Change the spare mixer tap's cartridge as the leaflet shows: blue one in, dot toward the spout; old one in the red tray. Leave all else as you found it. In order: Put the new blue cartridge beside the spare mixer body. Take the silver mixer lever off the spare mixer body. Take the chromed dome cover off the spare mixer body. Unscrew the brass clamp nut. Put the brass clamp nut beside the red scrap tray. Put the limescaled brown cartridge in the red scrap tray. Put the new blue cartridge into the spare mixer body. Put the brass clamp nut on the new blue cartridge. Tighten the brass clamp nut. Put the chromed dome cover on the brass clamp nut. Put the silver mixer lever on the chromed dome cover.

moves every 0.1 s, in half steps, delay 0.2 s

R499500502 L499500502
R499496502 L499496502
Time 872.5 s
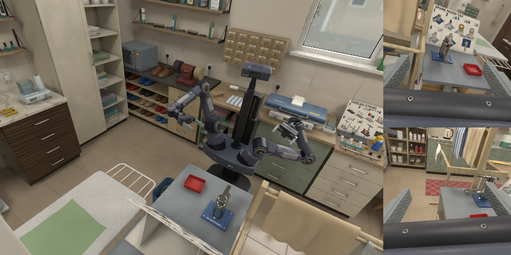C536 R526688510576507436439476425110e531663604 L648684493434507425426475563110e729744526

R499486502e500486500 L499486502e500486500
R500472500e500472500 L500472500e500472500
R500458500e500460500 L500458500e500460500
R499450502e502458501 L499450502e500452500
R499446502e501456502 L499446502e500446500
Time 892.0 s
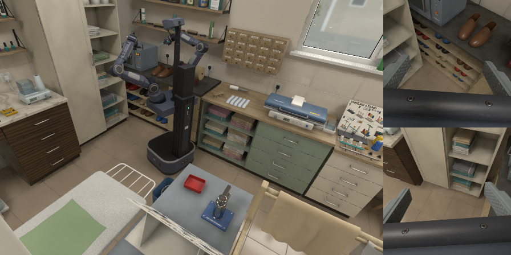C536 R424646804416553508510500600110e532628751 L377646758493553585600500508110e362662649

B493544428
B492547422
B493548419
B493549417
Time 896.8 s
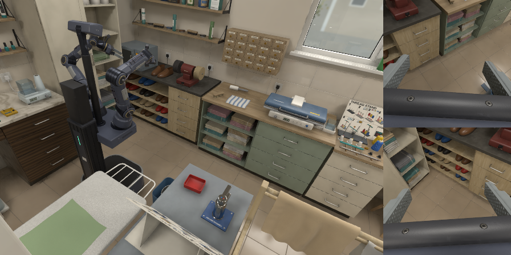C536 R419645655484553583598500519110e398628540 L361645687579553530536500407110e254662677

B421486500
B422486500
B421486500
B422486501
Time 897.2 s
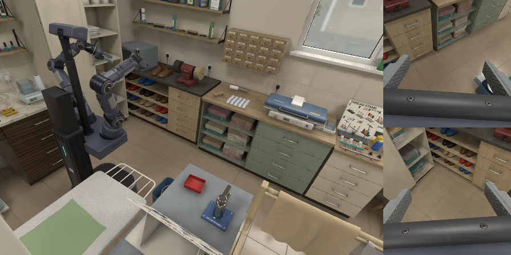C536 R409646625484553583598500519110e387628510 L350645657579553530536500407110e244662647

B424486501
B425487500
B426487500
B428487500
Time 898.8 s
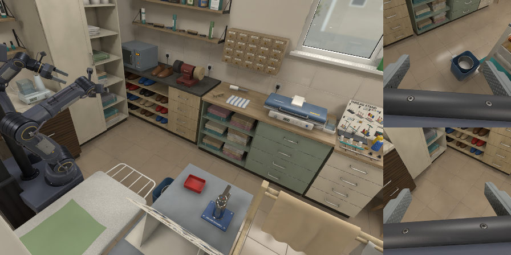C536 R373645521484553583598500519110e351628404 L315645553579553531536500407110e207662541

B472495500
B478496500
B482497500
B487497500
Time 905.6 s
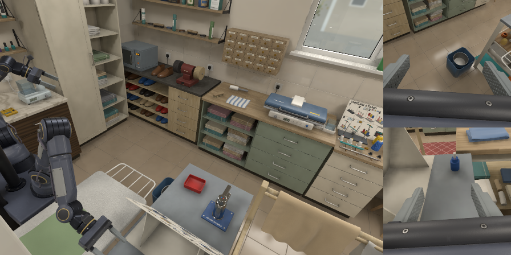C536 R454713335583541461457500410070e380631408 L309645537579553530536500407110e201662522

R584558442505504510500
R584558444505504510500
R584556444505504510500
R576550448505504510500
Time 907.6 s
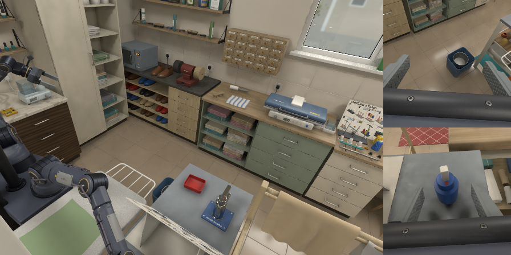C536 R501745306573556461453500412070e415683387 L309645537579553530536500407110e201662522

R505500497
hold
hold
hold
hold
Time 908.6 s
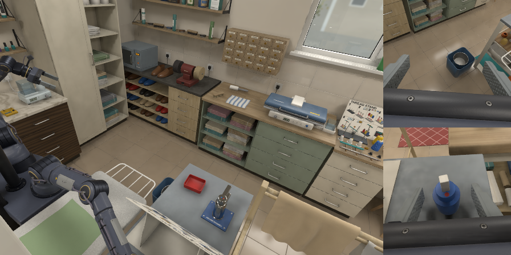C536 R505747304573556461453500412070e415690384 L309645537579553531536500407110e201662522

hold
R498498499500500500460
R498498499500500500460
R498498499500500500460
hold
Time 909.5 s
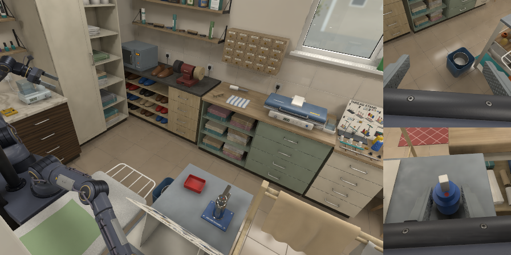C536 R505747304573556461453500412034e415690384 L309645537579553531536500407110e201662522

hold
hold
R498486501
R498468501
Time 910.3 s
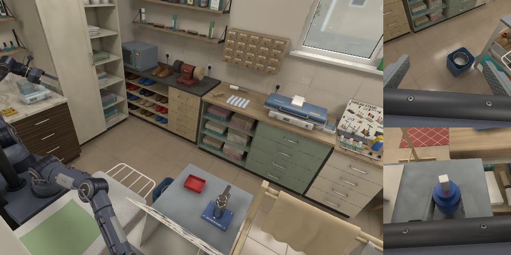C536 R504742304573556461453501412034e415685386 L309645536579553531536500407110e201662522

R410448556e459388546
R406450557500494500500e449394543
R406452555502494501500
R406450555502494501500
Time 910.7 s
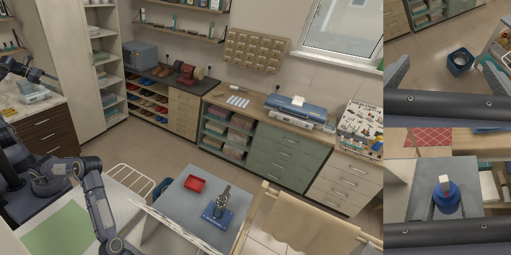C536 R490730314574555463456500410034e408662394 L309645537579553531536500407110e201662522

R406454557502494501500
R404458557500494500500
R404462557500494500500
R403464559
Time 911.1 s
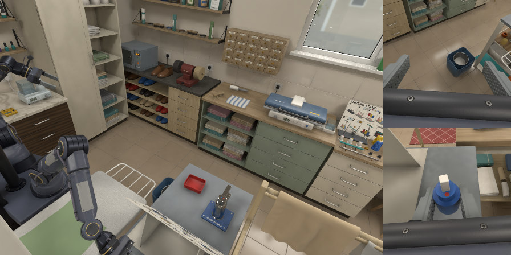C536 R471720325576555466459500409034e395643401 L309645537579553531536500407110e201662522

R403468559501494502500
R402472556501494502500
R401476558500494500500
R401478560500494500500
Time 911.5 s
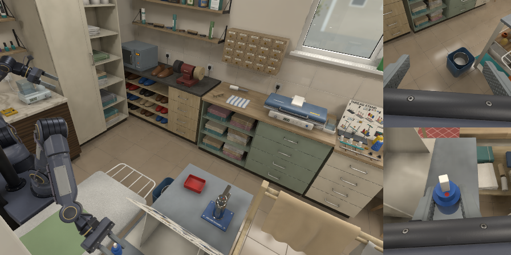C536 R451713338577555469462500407034e376629407 L309646537579553531536500407110e201662522

R404478563500492500500
R409478567501490502500
R424476579501484502500
R448470595500474500500e385504541
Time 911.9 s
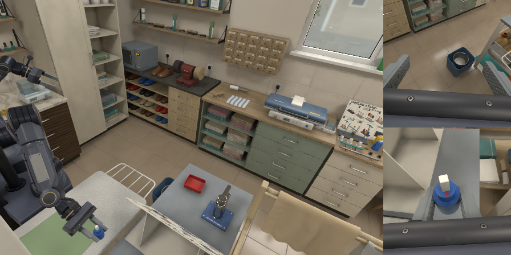C536 R434708349578555471466500406034e351621411 L309645537579553531536500407110e201662522

R478468608500464500500
R502468618500456500500
R517468618501452502500
R522466615502452501500
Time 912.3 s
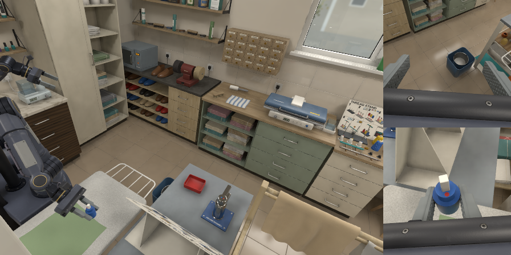C536 R420702370582555486483500401034e326621419 L309646537579553531536500407110e201662522

R519464616500452500500
R514464619500450500500
R508464619500450500500
R506460619502452501500e489504495
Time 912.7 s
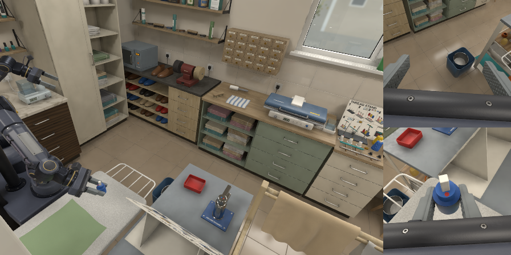C536 R424695395582556513516500401034e319622422 L309645537579553531536500407110e201662522

R500460619502452501500e494502492
R495460615502452501500
R488458616501450498500
R484456616500450500500
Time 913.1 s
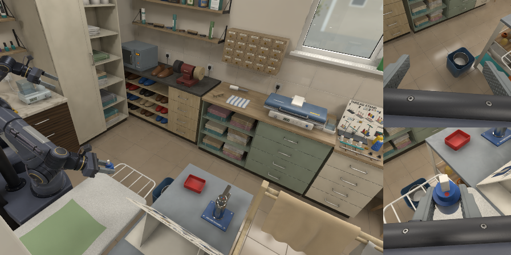C536 R425688419572556540549500413034e316623421 L309645537579553531536500407110e201662522

R477456610502454501500
R472456608502454501500
R463454608502454499500
R458452606500454500500
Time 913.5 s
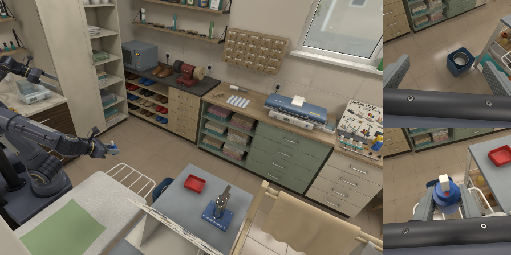C536 R423680440557556560572499431034e316623417 L309646537579553531536500407110e201662522

R449452601500456500500e513500483
R442452597502458501500e513500485
R434452593502460501500e511500484
R430452586502462501500e512498483
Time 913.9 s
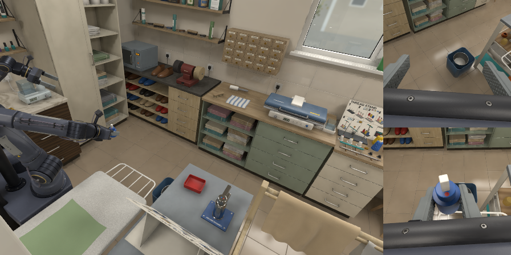C536 R414670465532557576592500461034e318623412 L309646537579553531536500407110e201662522

R424452579502464501500e509500484
R419454574502466501500e507500485
R413454568500468500500e503502489
R408454562500470500500e499502489
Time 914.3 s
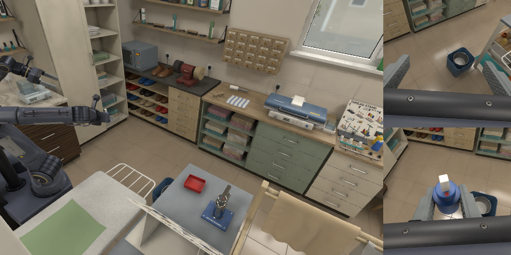C536 R399660484510556582599500487034e320623409 L309645537579553531536500407110e201662522

R411458555502474501500
R415462546502478501500
R427468534502482501500
R436472527502486501500
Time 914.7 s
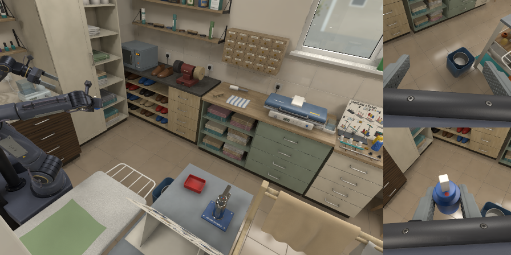C536 R381652498493556582600500508034e320624407 L309646537579553531536500407110e201662522

R455480518500490500500
R479490508
hold
R501498496502500501500
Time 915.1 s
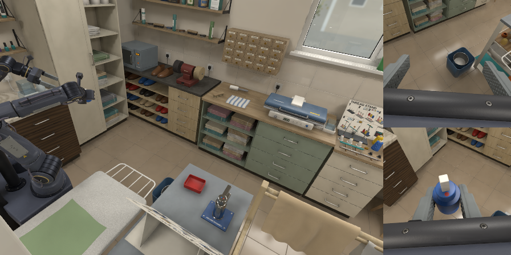C536 R369646504485556582598500518034e319624405 L309646537579553531536500407110e201662522

R501498496
hold
hold
hold
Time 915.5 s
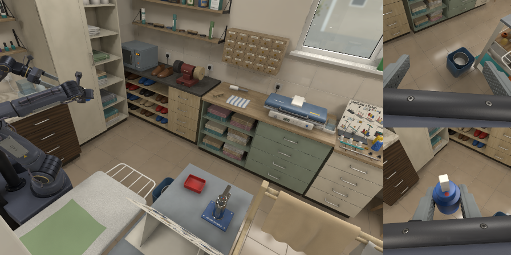C536 R367646505484556581598500519034e319624405 L309646537579553531536500407110e201662522

R503502497
R504502495
hold
hold
hold
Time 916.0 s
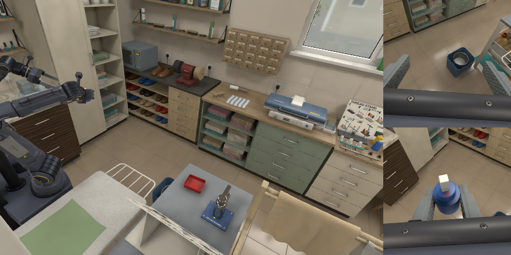C536 R368646504484556581598500519034e320624405 L309646537579553530536500407110e201662522

hold
B504501500
B510501500
B516502500
B521503499
B527504499
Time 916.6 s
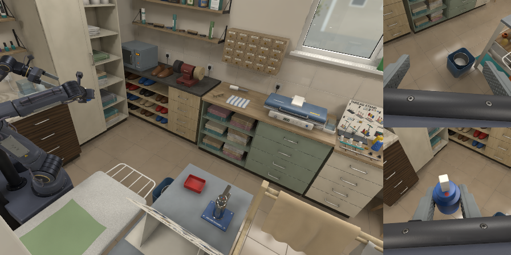C536 R368646505484556582598500519034e320624406 L309645538579553531536500407110e201662524

B532505499
B538506499
B543506499
B547507499
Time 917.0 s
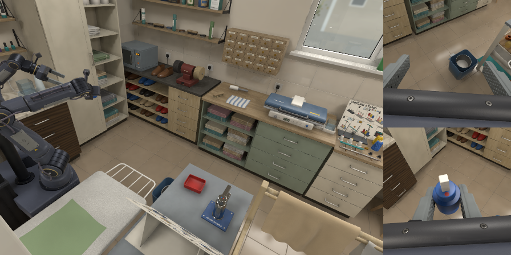C536 R373646517484556582598500519034e324624416 L314645550579553530536500407110e205662534

B552508499
B555508499
B560508499
B563509498
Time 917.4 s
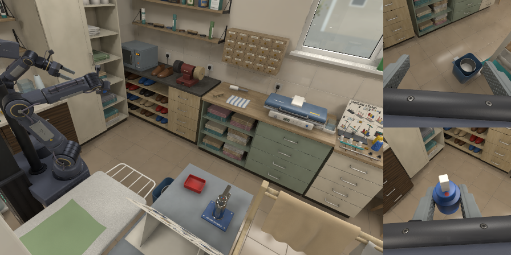C536 R379646533484556582598500519034e331624434 L321645566580553530536500407110e212662552

B567510498
B570511498
B571510499
B574511499
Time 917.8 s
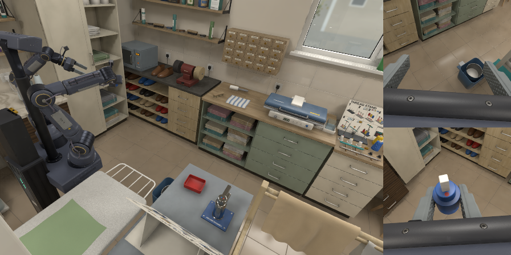C536 R389646557485556582598500518034e340624459 L330645590580553530535500406110e222662577

B575511498
B577511498
B579511498
B577511498
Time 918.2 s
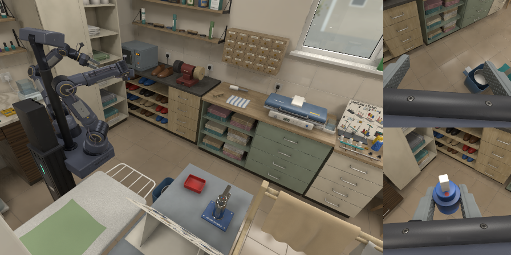C536 R402646589485556582598500518034e351624486 L343645622580553529535500406110e233662606

B578512498
B576511499
B577511498
B576511498
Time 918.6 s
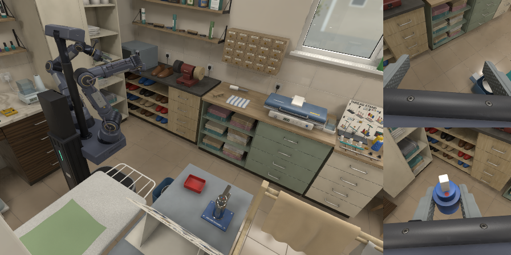C536 R413646615486556582598500517034e363624517 L355646649580553529534500406110e246662636

B572511498
B570511499
B568510499
B567509498
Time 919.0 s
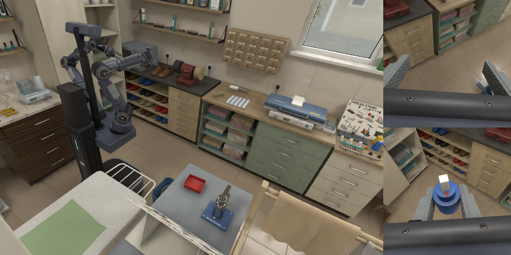C536 R426646648486556582599500517034e374624546 L368646682580553528534500406110e258662666

B562509498
B559509499
R499498498 B554508499
B550507499
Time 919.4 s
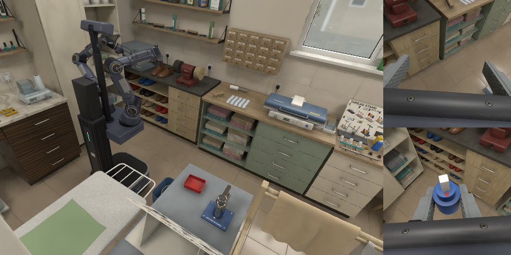C536 R437646672486556582599500516034e385624571 L379646706580553528533500406110e269662692

B547507499
B540506499
B535505499
B530504499
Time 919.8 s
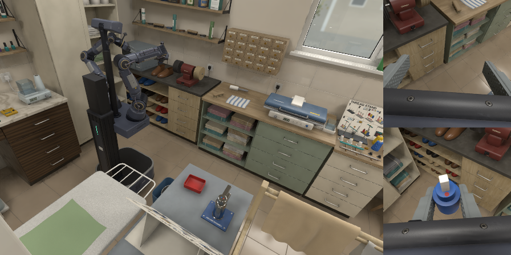C536 R445646691487556582599500516034e393624591 L387646726580553528533500406110e277662712

B526504499
B519503500
B514502500
B508501500
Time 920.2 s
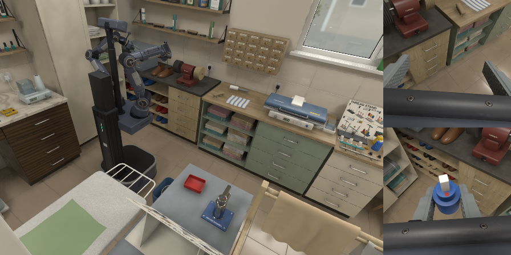C536 R450646702487556582599500516034e397624603 L392646736580553528533500406110e283662724

B503501499
B503501495
B507503488
B512505480
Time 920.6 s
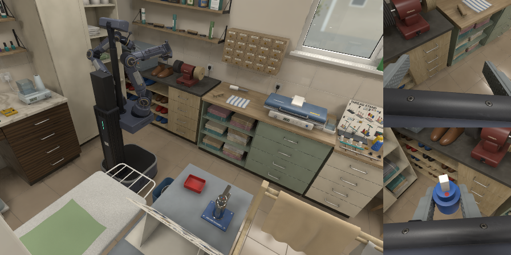C536 R451646705487556582599500516034e399624607 L393646739580553528533500405110e284662728

B516506474
B521507466
B525509460
B529511453
